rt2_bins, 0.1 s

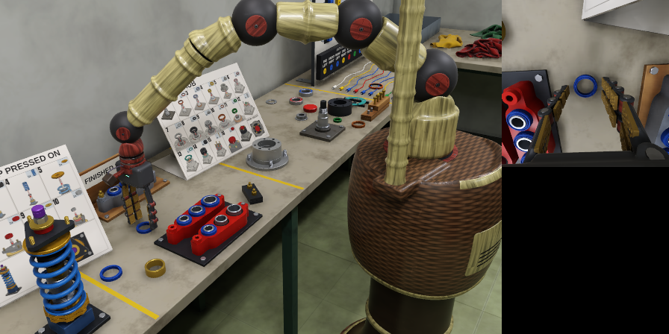R 505 579 34, 0 0 -100, 97 25 0, 61. Base. Camera -576 1043 799, 69 -54 -48, -64 -77 -5

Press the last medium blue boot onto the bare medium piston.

0 128 129 126 128 128 128 136 128 128 128
